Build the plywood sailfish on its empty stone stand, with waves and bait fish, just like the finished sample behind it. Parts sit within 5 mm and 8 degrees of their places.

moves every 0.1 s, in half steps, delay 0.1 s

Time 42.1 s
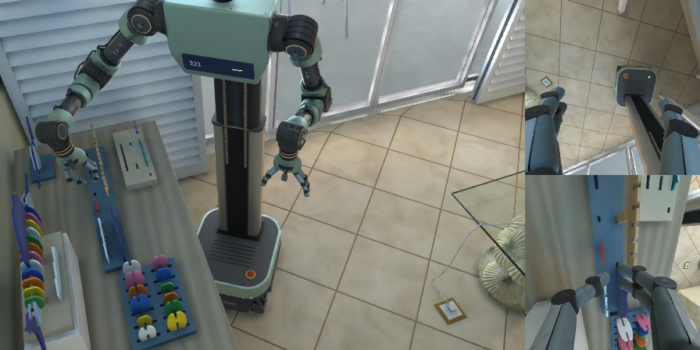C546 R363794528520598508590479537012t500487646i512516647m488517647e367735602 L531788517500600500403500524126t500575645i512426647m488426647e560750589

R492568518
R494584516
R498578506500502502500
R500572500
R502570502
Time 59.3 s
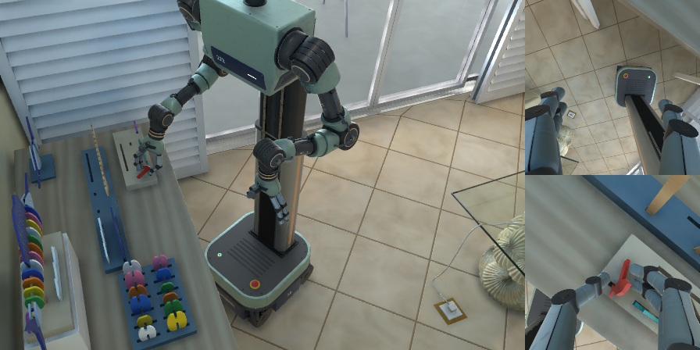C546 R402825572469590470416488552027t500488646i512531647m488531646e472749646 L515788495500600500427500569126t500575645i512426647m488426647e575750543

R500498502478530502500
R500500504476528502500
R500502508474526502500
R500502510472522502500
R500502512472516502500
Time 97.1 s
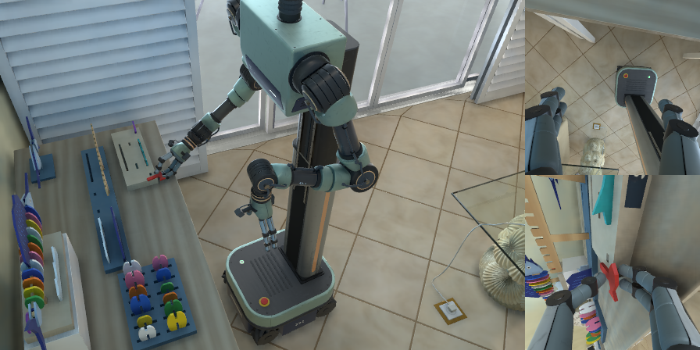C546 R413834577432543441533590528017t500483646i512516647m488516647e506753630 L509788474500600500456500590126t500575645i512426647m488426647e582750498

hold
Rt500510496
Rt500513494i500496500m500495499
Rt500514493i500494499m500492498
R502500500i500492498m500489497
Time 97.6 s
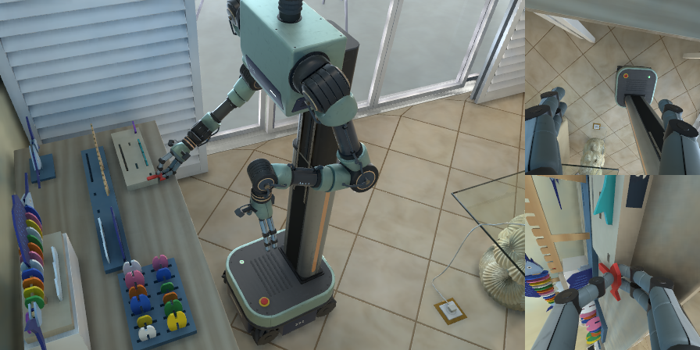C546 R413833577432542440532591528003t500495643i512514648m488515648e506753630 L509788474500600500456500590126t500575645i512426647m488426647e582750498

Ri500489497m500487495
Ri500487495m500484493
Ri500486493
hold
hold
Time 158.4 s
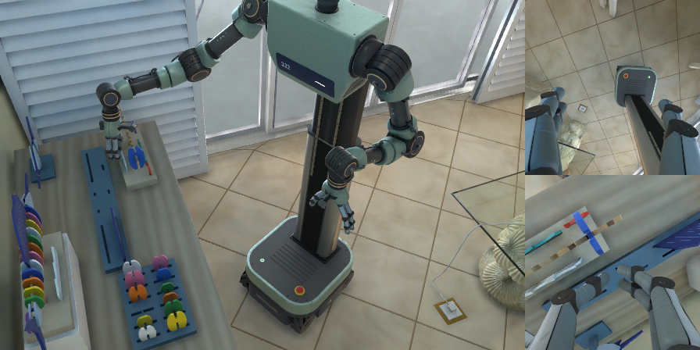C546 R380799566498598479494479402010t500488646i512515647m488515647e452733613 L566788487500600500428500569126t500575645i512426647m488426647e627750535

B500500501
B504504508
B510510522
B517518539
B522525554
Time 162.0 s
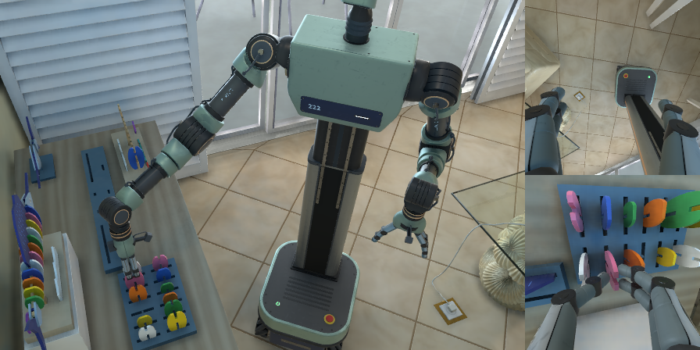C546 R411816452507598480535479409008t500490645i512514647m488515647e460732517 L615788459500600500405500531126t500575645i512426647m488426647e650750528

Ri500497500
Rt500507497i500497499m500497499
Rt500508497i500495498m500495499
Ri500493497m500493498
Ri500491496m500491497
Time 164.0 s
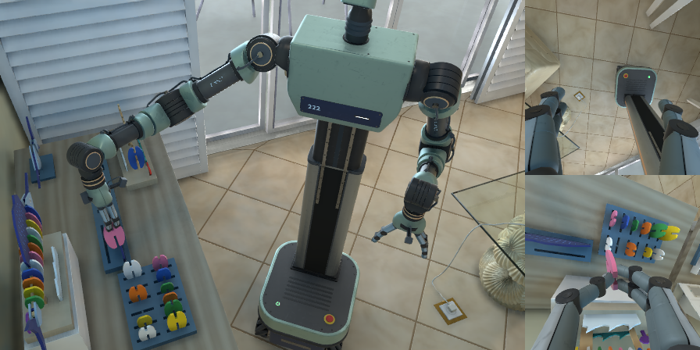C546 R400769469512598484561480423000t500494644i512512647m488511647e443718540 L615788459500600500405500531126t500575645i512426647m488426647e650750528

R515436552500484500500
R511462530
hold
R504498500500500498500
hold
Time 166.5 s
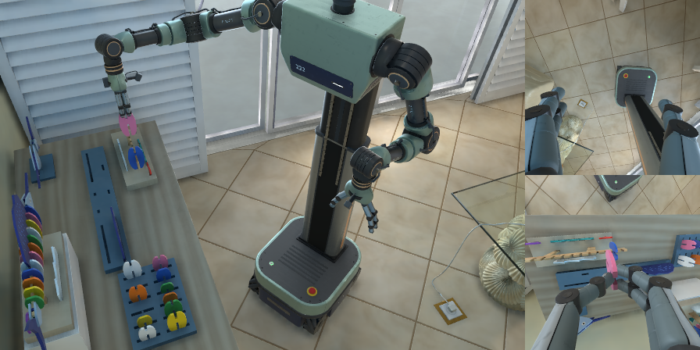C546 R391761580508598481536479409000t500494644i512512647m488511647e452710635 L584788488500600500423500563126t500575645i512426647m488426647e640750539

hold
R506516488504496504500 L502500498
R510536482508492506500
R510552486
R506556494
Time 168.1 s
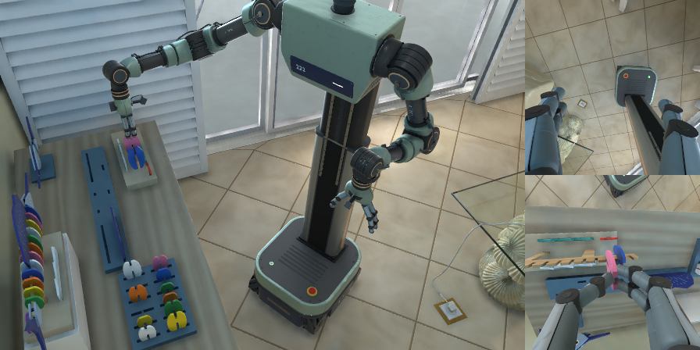C546 R392785577505599485540484410000t500494644i512512647m488511647e457724627 L583788487500600500423500563126t500575645i512426647m488426647e640750539

R504540500
R502532500
R502518500
hold
hold
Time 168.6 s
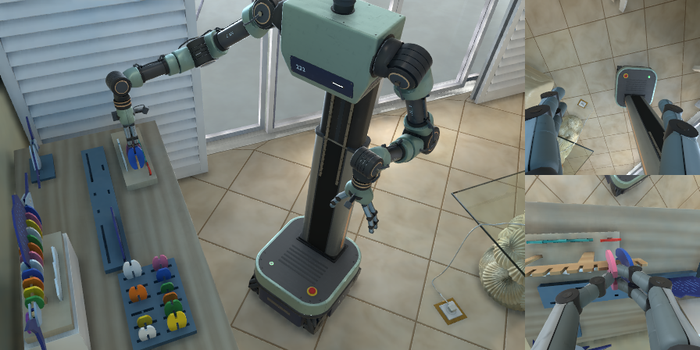C546 R392794577505599485540484410000t500494644i512512647m488511647e459727624 L583788487500600500423500563126t500575645i512426647m488426647e640750539

hold
Rt500490502i500502500m500503499
Rt500484503i500504500m500505499
Rt500480502i500505499m500507498
Rt500493501i500502500m500503500
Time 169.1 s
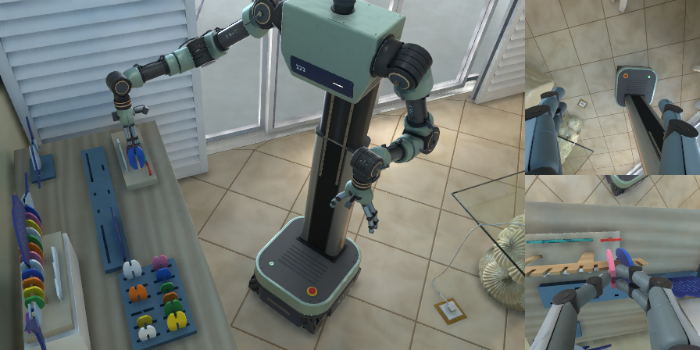C546 R392794577505599485540484410013t500483646i512514647m488514646e459727624 L583788487500600500423500563126t500575645i512426647m488426647e640750539

Rt500504500i500499500m500499501
Rt500510499m500497501
Rt500508499
Ri500499500
hold
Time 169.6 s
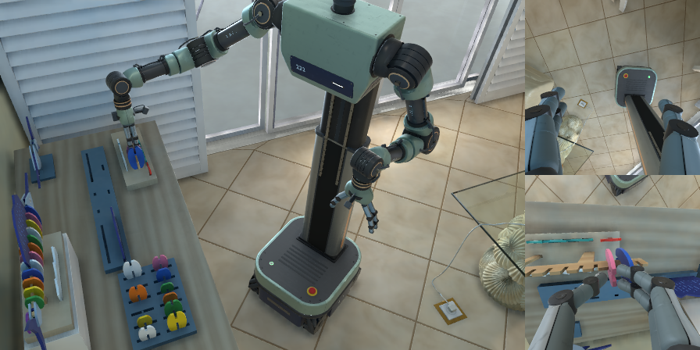C546 R392794577505599485540484410011t500486646i512514646m488514646e459727624 L583788487500600500423500563126t500575645i512426647m488426647e640750539

Rt500501500
Rt500501500
hold
R504494500
R504470500
R504444496
R506430482500508500500
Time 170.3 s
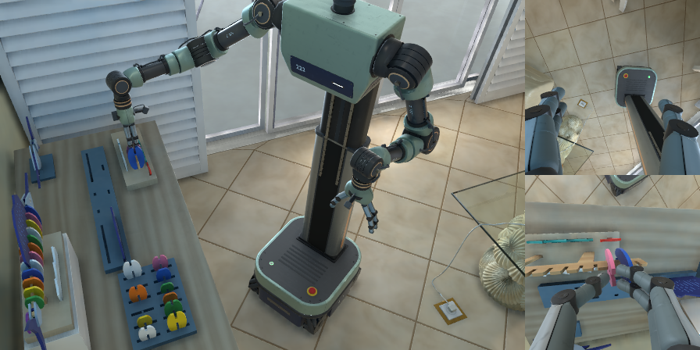C546 R392790577505599485540484410009t500487646i512513646m488513646e458725626 L583788487500600500423500563126t500575645i512426647m488426647e640750539

R513440464498518498500
R519482442498526498500
R523530426498534498500
R525560418496538498500
R525566418496538500500
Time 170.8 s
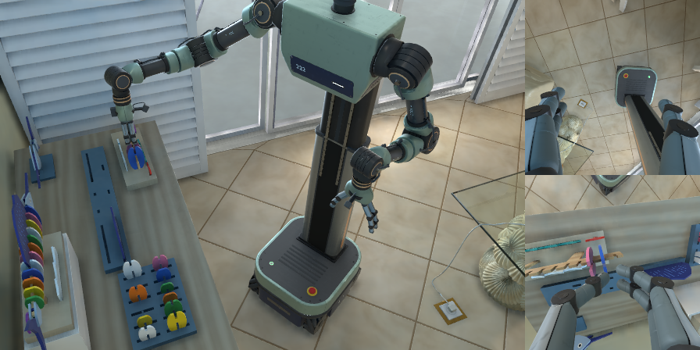C546 R395786564503598483520482404009t500487646i512513646m488513646e460730618 L584788487500600500423500563126t500575645i512426647m488426647e640750539

R525566420496538500500
R525566424498538500500
R521554434498532500500
R519546444498526500500
R511526466498516500500
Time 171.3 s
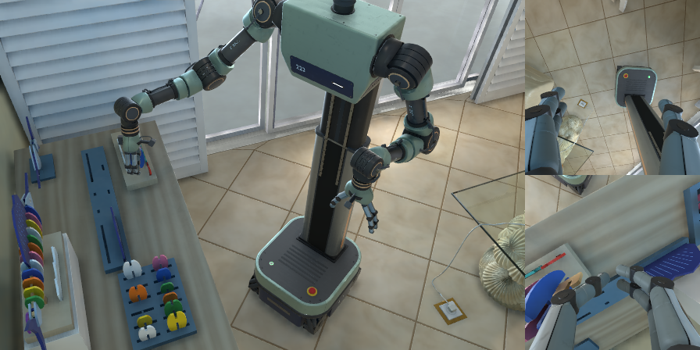C546 R400803545498598480489480403009t500487646i512513646m488513646e466738602 L584788487500600500423500563126t500575645i512426647m488426647e640750539

hold
hold
hold
hold
hold
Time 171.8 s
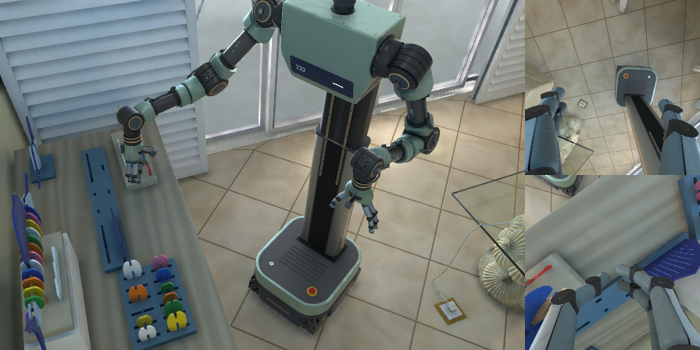C546 R401805542497598480485480403009t500487646i512513646m488513646e467739601 L584788487500600500423500563126t500575645i512426647m488426647e640750539

B504502507
B510506521
B517511537
B523515550
B529519562
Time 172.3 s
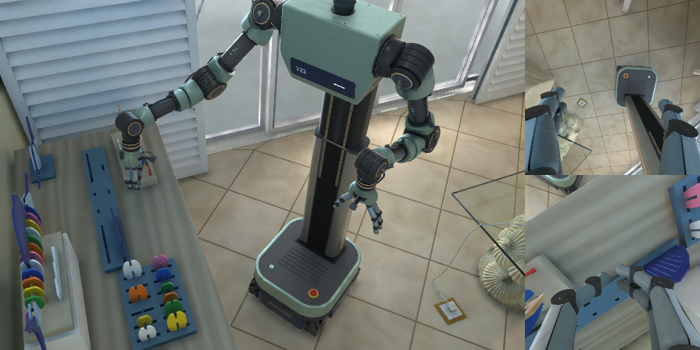C546 R403805526499598479492479403009t500487646i512513646m488513646e464739583 L589788484500600500418500558126t500575645i512426647m488426647e643750538

B533522569
B535524576
B536525578
B534523575
B533522571
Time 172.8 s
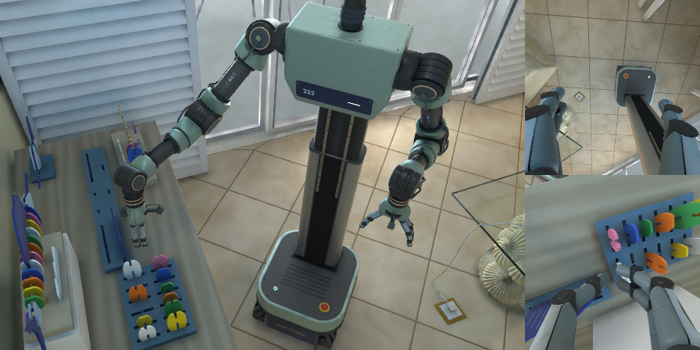C546 R422805462504598480517480404009t500487646i512513646m488513646e466739534 L612788468500600500406500535126t500575645i512426647m488426647e651750536

B529520564
B523516551
B517511538
B511507525
hold
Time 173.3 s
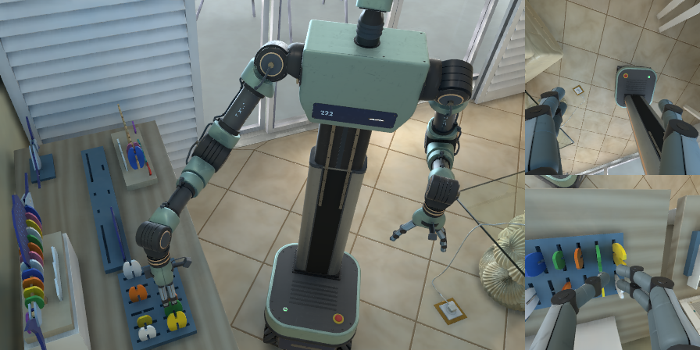C546 R447805420507598481535480408009t500488646i512513646m488513646e474739503 L632789462500600500401500517126t500575645i512426647m488426647e656749537

hold
hold
hold
hold
hold
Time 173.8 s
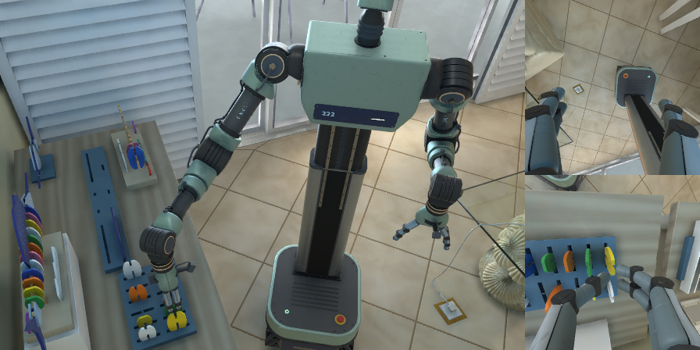C546 R447805419508598481536479409009t500487646i512513646m488513646e475739502 L632788463500600500401500516126t500575645i512426647m488426647e656750536

hold
hold
hold
hold
Ri500503500m500503500
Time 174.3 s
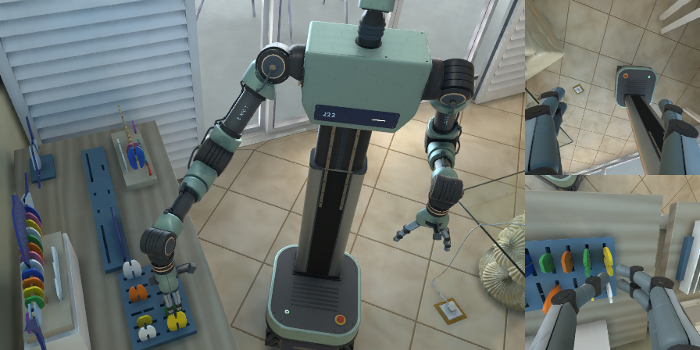C546 R447805419508598481536480409009t500488646i512513646m488513646e475739502 L633788463500600500401500516126t500575645i512426647m488426647e656750536

hold
hold
hold
hold
hold
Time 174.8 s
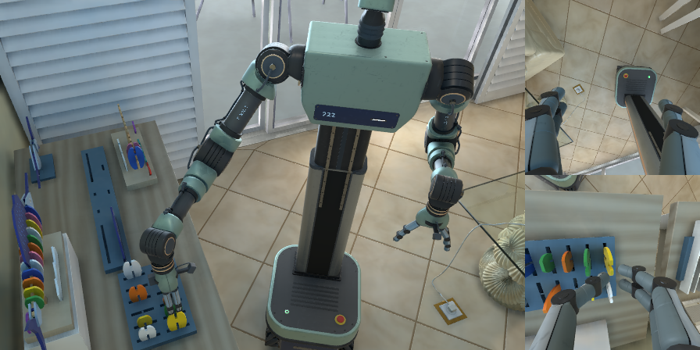C546 R447805419508598481536480409012t500488646i512516646m488516646e475739502 L633788463500600500401500516126t500575645i512426647m488426647e656750536

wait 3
R504508498
R506522494498502500500
R506538494
R502546500
R500540504
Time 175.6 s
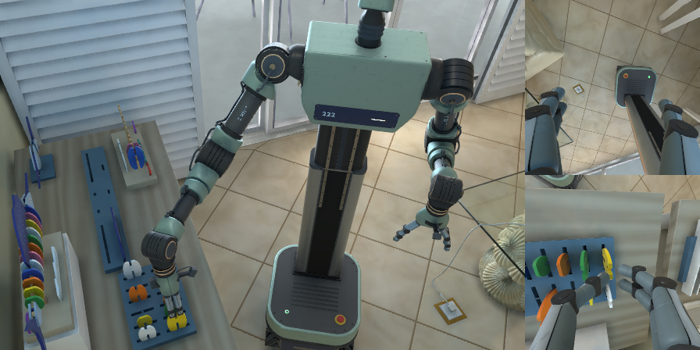C546 R448811417508598480535479409012t500488646i512516646m488516646e477739500 L633788463500600500401500516126t500575645i512426647m488426647e656750536

R498528506
R500512506
R502504504
hold
hold
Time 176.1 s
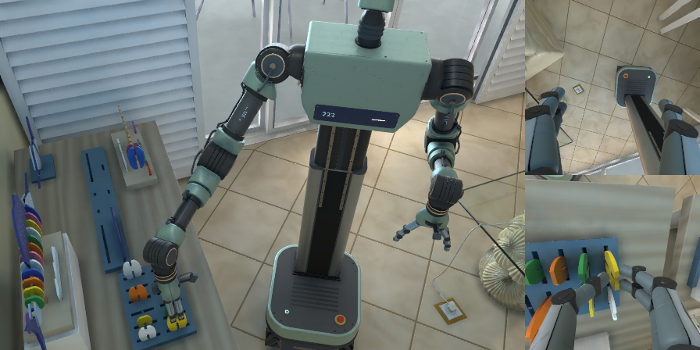C546 R448816418508598480535479409012t500488646i512516646m488516646e478739499 L633788463500600500401500516126t500575645i512426647m488426647e656750536

Rt500510496i500495500m500495500
hold
R500496502
Rt500507497i500497500m500497500
Rt500507497i500494499m500495499
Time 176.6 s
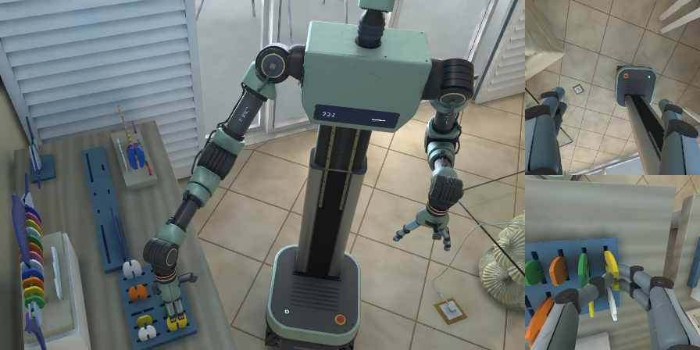C546 R448816418508598480535479409002t500494643i512514647m488513647e478739499 L633788463500600500401500516126t500575645i512426647m488426647e656750536

Rt500507497i500492498m500493499
Ri500490497m500491498
Ri500489496m500489497
Ri500488495m500489496
hold
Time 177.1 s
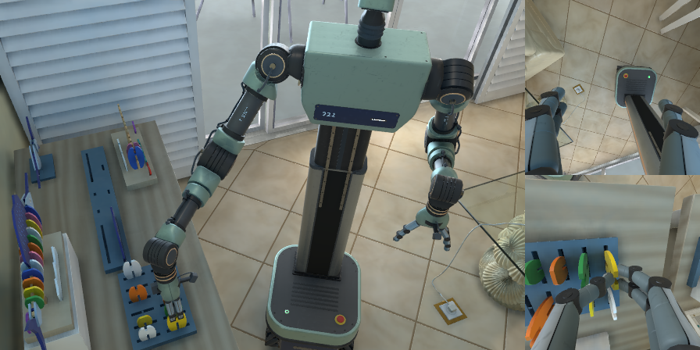C546 R448816418508598480535479409000t500494643i512512647m488512648e478739499 L633788463500600500401500516126t500575645i512426647m488426647e656750536

hold
hold
hold
R502500502
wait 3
R500466500
R498432502500498500500
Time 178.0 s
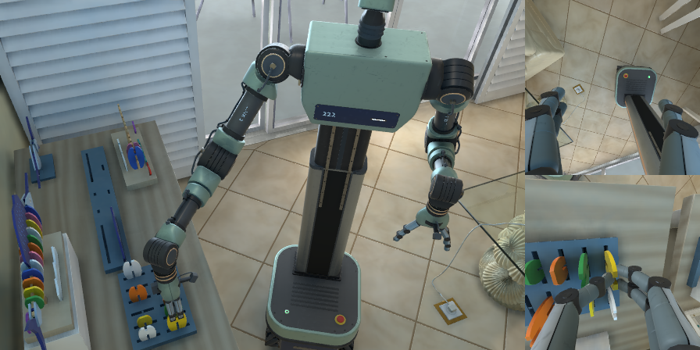C546 R448814418508598480535479409000t500494644i512511647m488511647e477739500 L633788463500600500401500516126t500575645i512426647m488426647e656750536

R488406510500488500500
R478400522502478500500
R465396529500466500500
R461404533500462500500
R457404533500460500500
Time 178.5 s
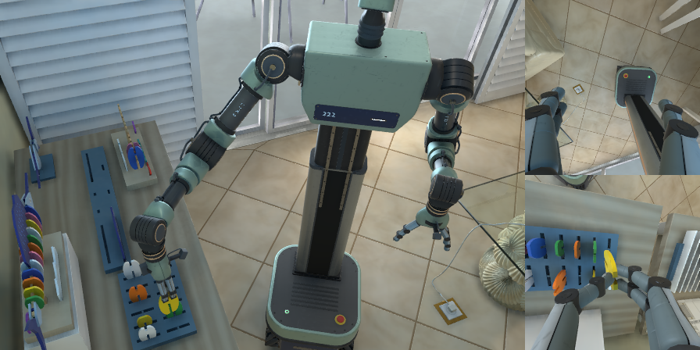C546 R441790423511598482553479418000t500494644i512511647m488511647e466734507 L633788463500600500401500516126t500575645i512426647m488426647e656750536

R459406531502460500500
R459404531502458500500
R461408531500460500500
R465416529500466500500
R472434526500472500500
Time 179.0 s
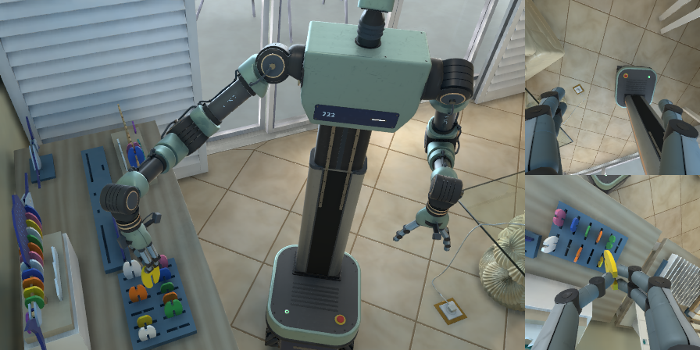C546 R431767431516598488578480441000t500494644i512511647m488511647e455722510 L633788463500600500401500516126t500575645i512426647m488426647e656750536

R484460516500482500500
R496482506
hold
hold
R502498502
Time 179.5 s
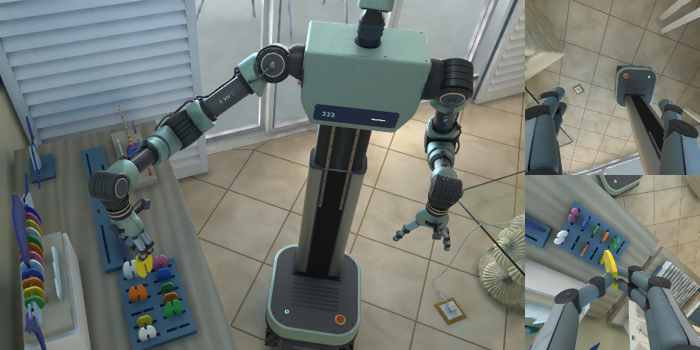C546 R429762433517598489583480448000t500494644i512511647m488511647e453720509 L633788463500600500401500516126t500575645i512426647m488426647e656750536

hold
B499499497
B495496488
B489492474
B483489460
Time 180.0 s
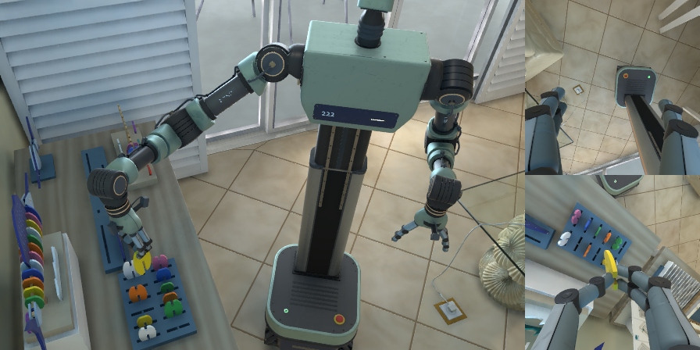C546 R425762439516598489581480445000t500494644i512511647m488511647e451720516 L630789462500600500402500519126t500575645i512426647m488426647e655750536

B477485448
B472482438
B468480430
B467479425
B465479421
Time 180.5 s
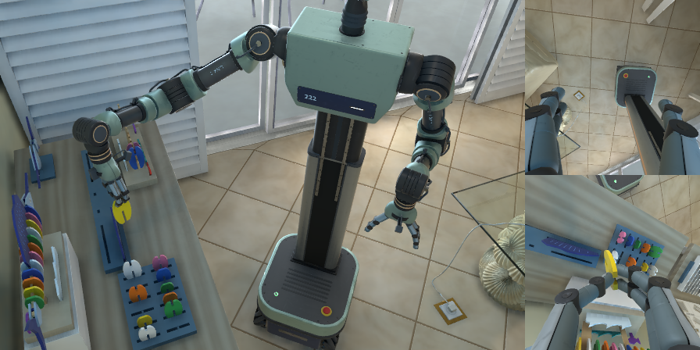C546 R400762494514598485566480428000t500494644i512511647m488511647e444720562 L605788470500600500409500541126t500575645i512426647m488426647e647750535

B466479421
B466479423
B468480427
B471482434
B476485444
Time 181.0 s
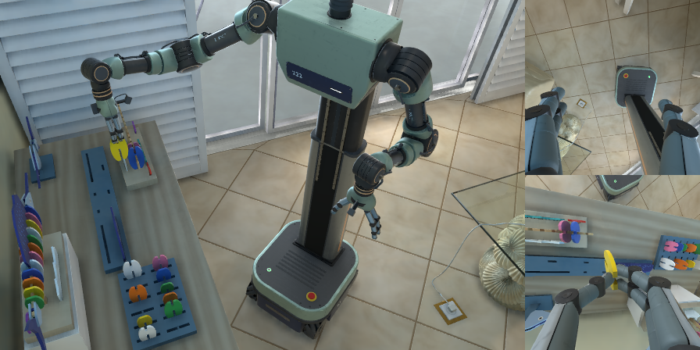C546 R388762561509598482545480413000t500494644i512511647m488511647e448720615 L580788484500600500423500563126t500575645i512426647m488426647e637750536

B482488457
B487491469
B494496485
hold
hold
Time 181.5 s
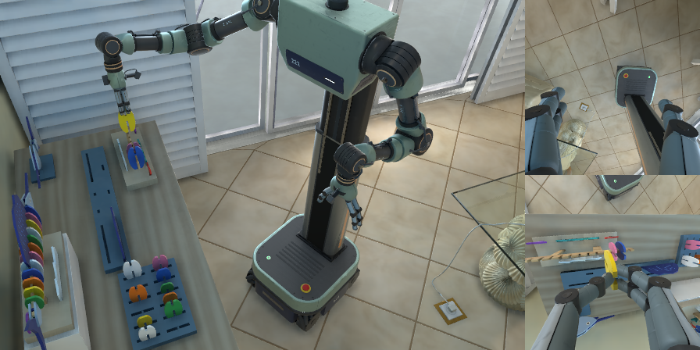C546 R389762585507598481537479409000t500494644i512511647m488511647e453720633 L572788491500600500429500570126t500575645i512426647m488426647e634750536

hold
hold
hold
hold
hold
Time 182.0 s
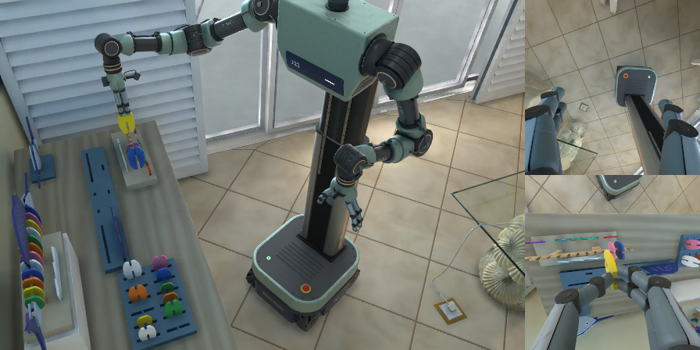C546 R389762585507598481537480409000t500494644i512511647m488511647e453720633 L572788490500600500429500570126t500575645i512426647m488426647e634750537

hold
hold
hold
R506538496500498502500
R510574494500496504500
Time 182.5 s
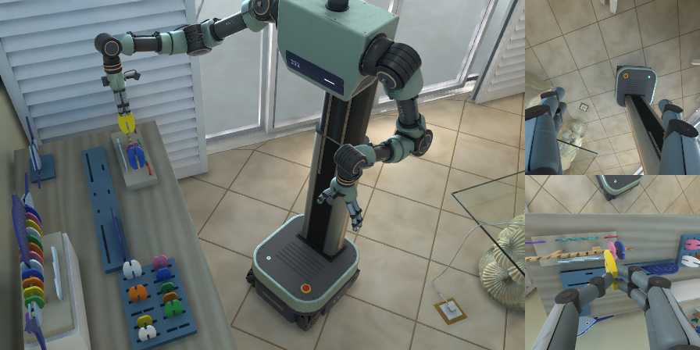C546 R389764584507598481537480409000t500494644i512511647m488511647e454721632 L572788490500600500429500570126t500575645i512426647m488426647e634750537

R512580494
R504550498
R502524500
hold
R504498500
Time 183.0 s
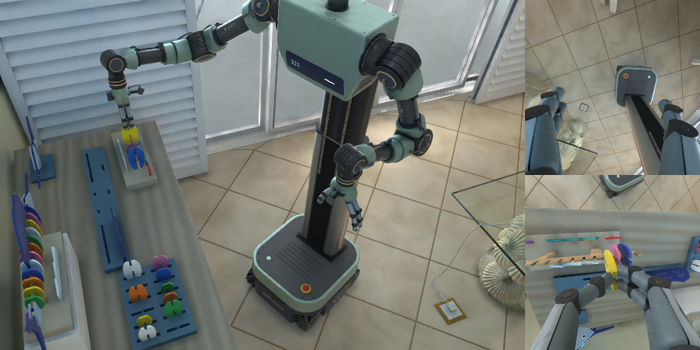C546 R390777583506598481539480410000t500494644i512511647m488511647e457725631 L572788490500600500429500570126t500575645i512426647m488426647e634750537

hold
R504498500
R502508500
R502524500498500500500
R502538500
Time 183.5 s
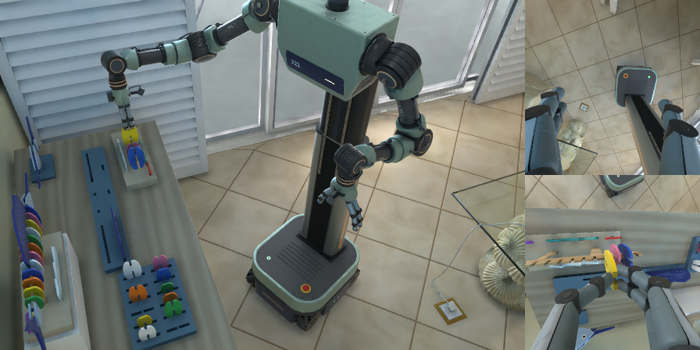C546 R390780583506598481539480410000t500494644i512511647m488511647e457726630 L572788490500600500429500570126t500575645i512426647m488426647e634750537

R504544500
R504546500
R502546500
R502542500
R502534500
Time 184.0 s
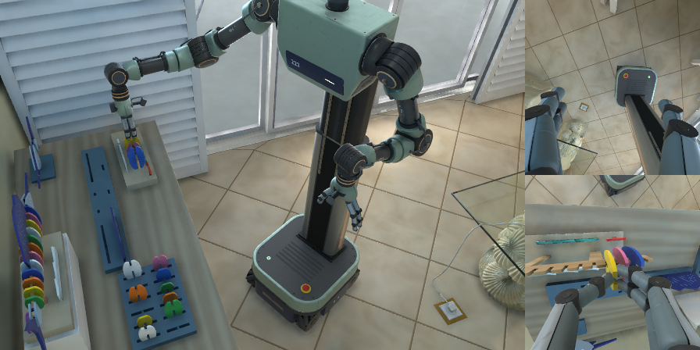C546 R390792583507598481538479410000t500494644i512511647m488511647e459729627 L572788490500600500429500570126t500575645i512426647m488426647e634750537

R504520500
hold
hold
hold
hold
hold
